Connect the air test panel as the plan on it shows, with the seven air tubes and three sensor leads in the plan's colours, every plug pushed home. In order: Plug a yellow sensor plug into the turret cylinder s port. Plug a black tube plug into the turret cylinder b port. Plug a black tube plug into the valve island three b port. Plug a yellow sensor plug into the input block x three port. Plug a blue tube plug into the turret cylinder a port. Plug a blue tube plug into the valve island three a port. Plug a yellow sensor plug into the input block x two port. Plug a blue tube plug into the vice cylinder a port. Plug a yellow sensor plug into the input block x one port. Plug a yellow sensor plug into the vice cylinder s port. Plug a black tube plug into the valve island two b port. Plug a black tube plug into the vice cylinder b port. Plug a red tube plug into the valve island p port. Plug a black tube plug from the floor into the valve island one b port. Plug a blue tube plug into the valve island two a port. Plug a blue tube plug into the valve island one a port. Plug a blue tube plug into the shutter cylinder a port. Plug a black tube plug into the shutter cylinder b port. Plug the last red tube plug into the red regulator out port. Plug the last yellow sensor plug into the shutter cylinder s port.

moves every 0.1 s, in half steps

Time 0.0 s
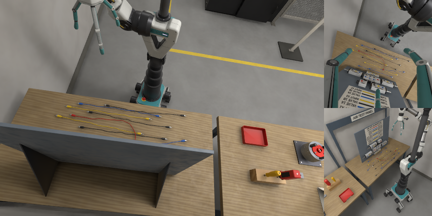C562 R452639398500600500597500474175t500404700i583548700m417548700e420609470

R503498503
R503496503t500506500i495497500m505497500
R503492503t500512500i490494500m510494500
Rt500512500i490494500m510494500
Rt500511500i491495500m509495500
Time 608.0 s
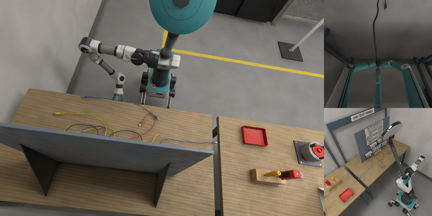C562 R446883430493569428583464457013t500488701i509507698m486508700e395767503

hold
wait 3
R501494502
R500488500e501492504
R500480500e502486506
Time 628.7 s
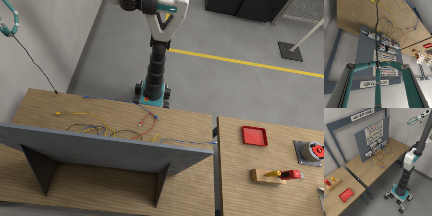C562 R364647395541555428589458518013t500488701i509507698m486508700e386646514

B535491501
B522494500
hold
hold
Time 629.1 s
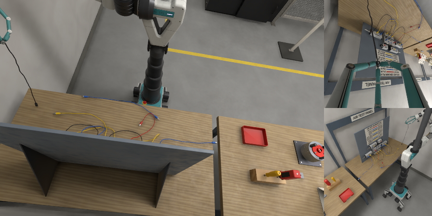C562 R361647387541556428589458518013t500488701i509507698m486508700e382646504

hold
hold
hold
hold
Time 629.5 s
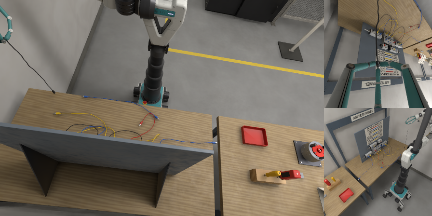C562 R362646387541555428589458518013t500488701i509507698m486508700e382646504

hold
hold
hold
hold
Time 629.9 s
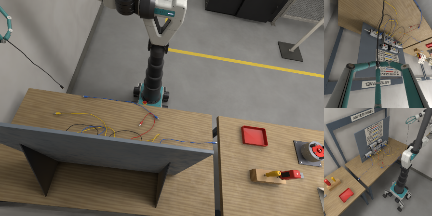C562 R362646388541555427589458518013t500488701i509507698m486508700e382646504

hold
hold
hold
hold
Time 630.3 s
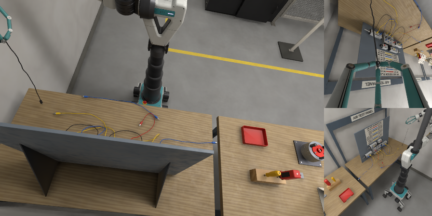C562 R361646388541555427589458518013t500488701i509507698m486508700e382646504

hold
hold
hold
hold
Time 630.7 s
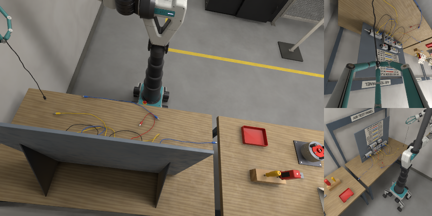C562 R362646388541555427589458518013t500488701i509507698m486508700e382646504

hold
hold
hold
hold
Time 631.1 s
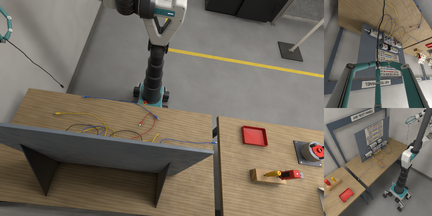C562 R362646388541555427589458518013t500488701i509507698m486508700e382646504

hold
hold
hold
hold
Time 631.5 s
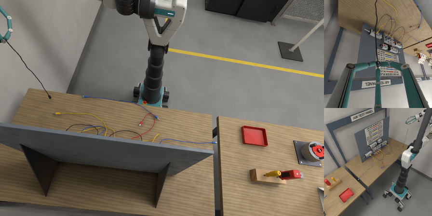C562 R362646388541555427589458518013t500488701i509507698m486508700e382646504

hold
hold
hold
hold
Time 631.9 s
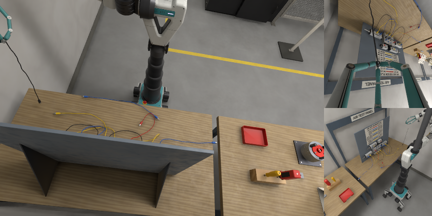C562 R362646388541555427589458518013t500488701i509507698m486508700e382646504

hold
hold
hold
hold
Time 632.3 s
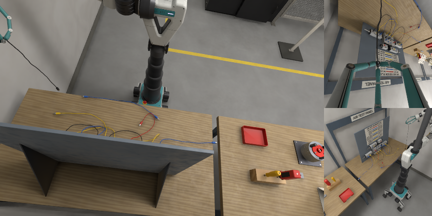C562 R362646388541555427589458518013t500488701i509507698m486508700e382646504

hold
hold
hold
hold
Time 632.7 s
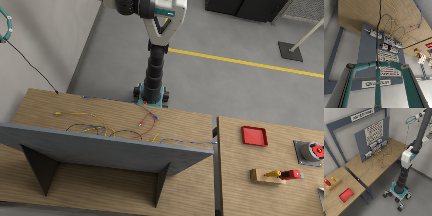C562 R362646388541555427589458518013t500488701i509507698m486508700e382646504

hold
hold
hold
hold
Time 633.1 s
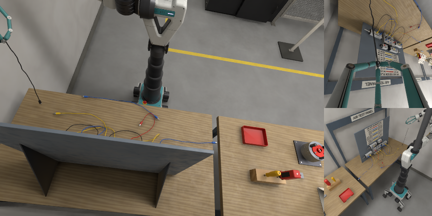C562 R362646388541555427589458518013t500488701i509507698m486508700e382646504

hold
hold
hold
hold
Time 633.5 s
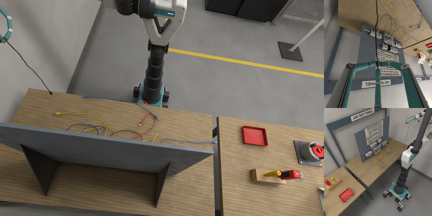C562 R362646388541555427589458518013t500488701i509507698m486508700e382646504

hold
hold
hold
hold
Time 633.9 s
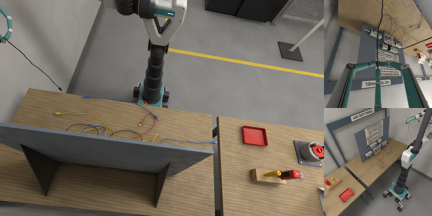C562 R362646388541555427589458518013t500488701i509507698m486508700e382646504

hold
hold
hold
hold
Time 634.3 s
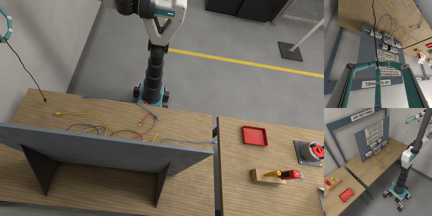C562 R362646388541555427589458518013t500488701i509507698m486508700e382646504

hold
hold
hold
hold
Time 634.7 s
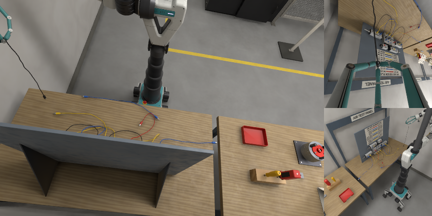C562 R362646388541555427589458518013t500488701i509507698m486508700e382646504

hold
hold
hold
hold
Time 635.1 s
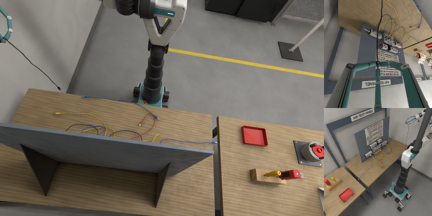C562 R362646388541555427589458518013t500488701i509507698m486508700e382646504

hold
hold
hold
hold
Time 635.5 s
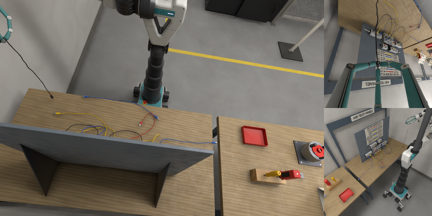C562 R362646388541555427589458518013t500488701i509507698m486508700e382646504

hold
hold
hold
hold
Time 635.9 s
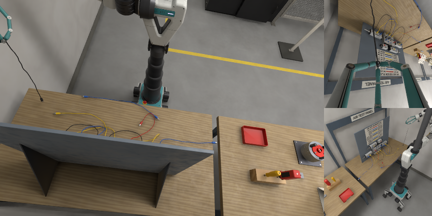C562 R362646388541555427589458518013t500488701i509507698m486508700e382646504

hold
hold
R505506495
R505516488498498501500
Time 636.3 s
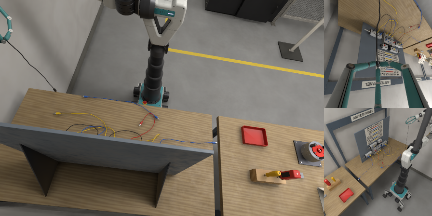C562 R362647387541555427589458518013t500488701i509507698m486508700e382646504

R511532478498496499500
R515542473495494497500
R525548470493494496500
R532550472490492494500
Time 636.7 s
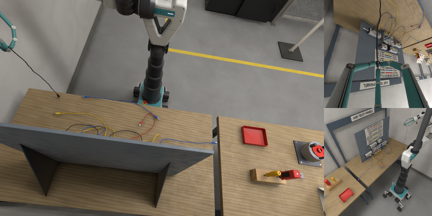C562 R364654382544552427588457523013t500488701i509507698m486508700e382647504

R542548478488492493500
R550546484488490493500
R553540489488490493500
R550532494490492493500
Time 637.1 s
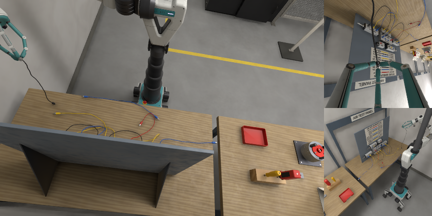C562 R371661379550546427585456530013t500488701i509507698m486508700e383649507

R543522496492494492500
R531514500494494493500
R519508501495496497500
hold
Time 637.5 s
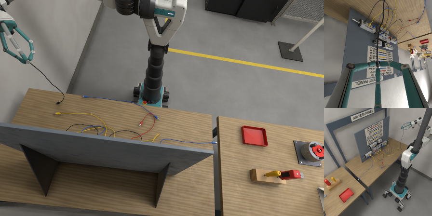C562 R377665379554541426582454535013t500488701i509507698m486508700e384650510

hold
R504496501
hold
hold
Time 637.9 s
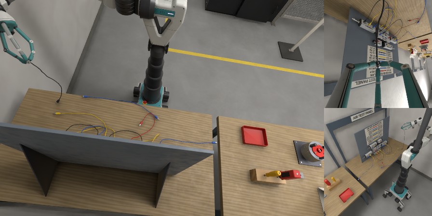C562 R377665379554540426582454535013t500488701i509507698m486508700e384650510

hold
hold
hold
hold
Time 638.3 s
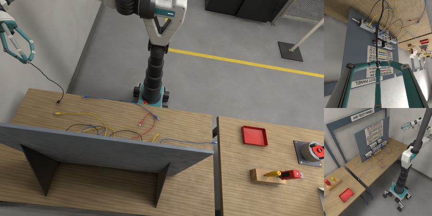C562 R377665379554541426582454535013t500488701i509507698m486508700e384650510

hold
hold
hold
hold
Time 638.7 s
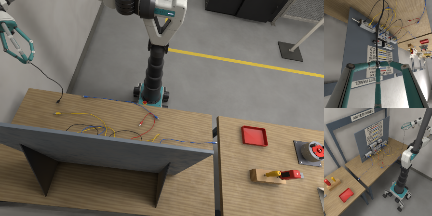C562 R377665379554541426582454535013t500488701i509507698m486508700e384650510

hold
hold
hold
hold
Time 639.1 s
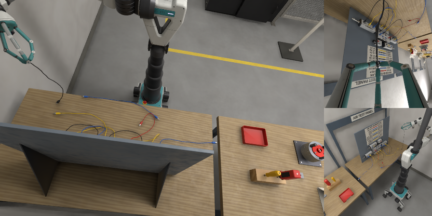C562 R377665379554541426582454535013t500488701i509507698m486508700e384650510

hold
hold
hold
hold
R521502502499498498500
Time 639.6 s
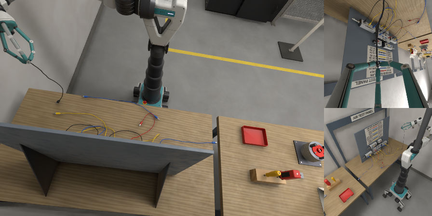C562 R377665379554540426582454535013t500488701i509507698m486508700e384650510

R545506504498496499500e504510513
R579514507495494497500e510516526
R602518509493490496500
R619526510492488492500
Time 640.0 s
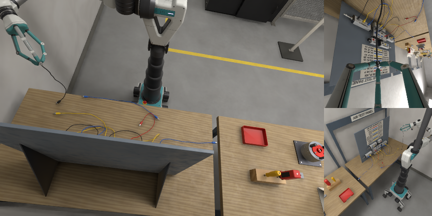C562 R391667380558537428579454540013t500488701i509507698m486508700e385651514

R627532508492486492500
R628538505492486492500
R628542503492486492500e508522514
R625548502492486492500
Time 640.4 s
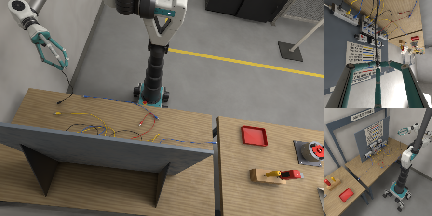C562 R413674381565531431573452548013t500488701i509507698m486508700e387653518

R623554501492484492500
R620560499492484492500
R618564498494482493500
R617566496494484493500e487520468
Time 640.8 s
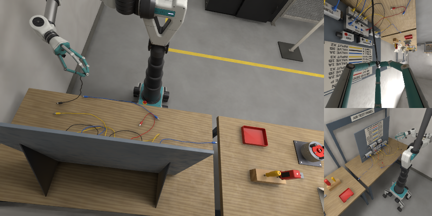C562 R431683381572525436567452556013t500488701i509507698m486508700e387657517

R615566495496484495500e485524461
R615570495497484497500
R612570493500486500500
R612574491501488504500
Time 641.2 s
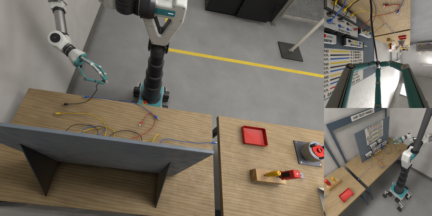C562 R453696380579522443559451564013t500488701i509507698m486508700e384660510

R609576490504490507500e474484424
R605580489508490512500e473474412
R603584490511492516500e477480403
R602584486514494519500
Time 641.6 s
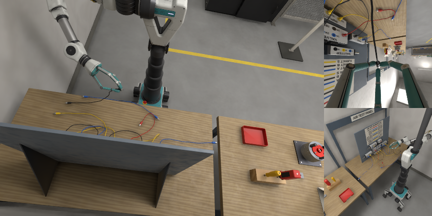C562 R471711378581529449559452565013t500488701i509507698m486508700e379657494

R600586484515496523500
R593588478515502525500
R584590468516508527500
R565584457515520525500
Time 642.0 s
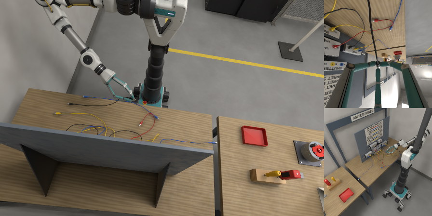C562 R486728373575545451566455560013t500488701i509507698m486508700e378659474

R541574447514530521500
R513560444513540517500
R491542440510544514500e511534451
R479528439509546510500e511528459
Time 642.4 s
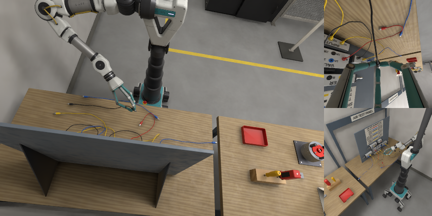C562 R487739363558556440582458540013t500488701i509507698m486508700e380667460

R474522437507546509500e512528461
R474524439508546506500
R474524439508546506500
R474524437508546506500
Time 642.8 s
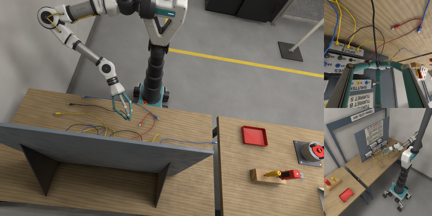C562 R481744351538560430590460515013t500488701i509507698m486508700e383672452

R471524435508544506500
R469524434507542504500
R468524432507542504500
R465524429507540502500
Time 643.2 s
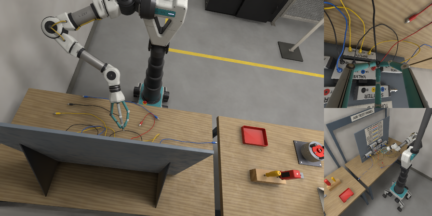C562 R474749338519565426592462490013t500488701i509507698m486508700e387677442

R465524427507538502500e531516441
R462524425507536502500e530510444
R460524426507534502500
R462524430506532500500
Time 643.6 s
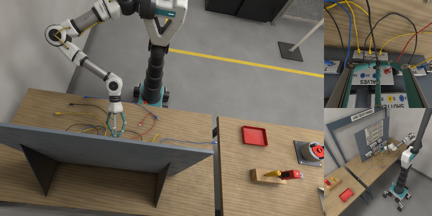C562 R466754325503568427588463469013t500488701i509507698m486508700e393680431

R465520435504528501500
R473516449502522501500
R481510464502514501500
R490504480
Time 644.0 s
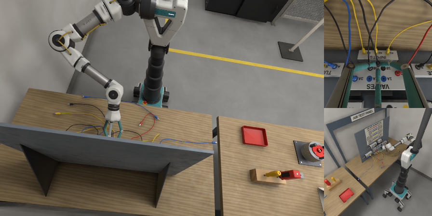C562 R460757317494569428584464458013t500488701i509507698m486508700e398683425

R498500492500504500500
R499498498
hold
hold
hold
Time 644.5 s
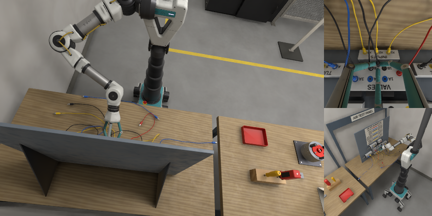C562 R460757316493569428583464457013t500488701i509507698m486508700e398683424

hold
hold
hold
R501496504
hold
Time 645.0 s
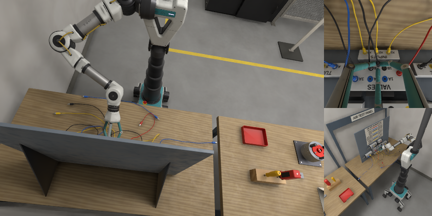C562 R460757316493569428583464457013t500488701i509507698m486508700e398683424

hold
hold
hold
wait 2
R516500491502504499500
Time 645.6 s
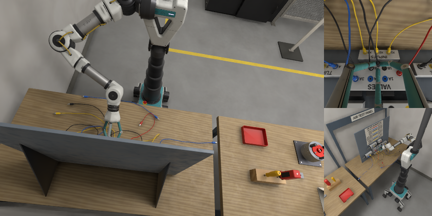C562 R459757316493569428583464457013t500488701i509507698m486508700e398683425

R531500479504508501500
R539500468504510501500
R536500465504510501500e537502454
R521500471
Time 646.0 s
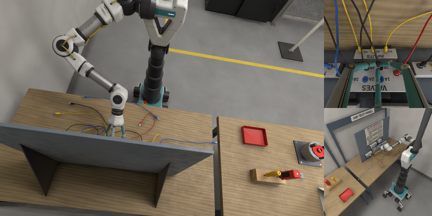C562 R464758311489571430581465452013t500488701i509507698m486508700e404684418

R511498478
R502496485
R501496487
R501494489
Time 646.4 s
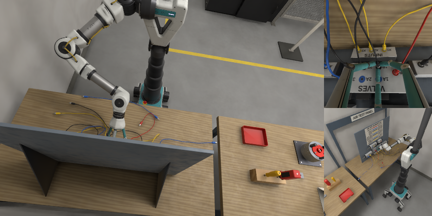C562 R465758308488572431580466451014t500487702i509506698m486508700e406684415

R503494489
R502496491
hold
hold
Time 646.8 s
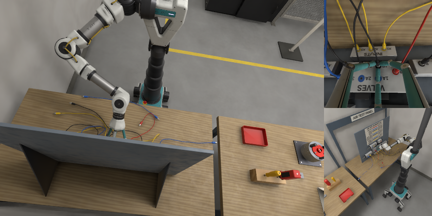C562 R465758307488572431580466451013t500487702i510505699m487508699e407684414

hold
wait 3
R501498498494500502500
R502500499488500501500
R502502501478500502500
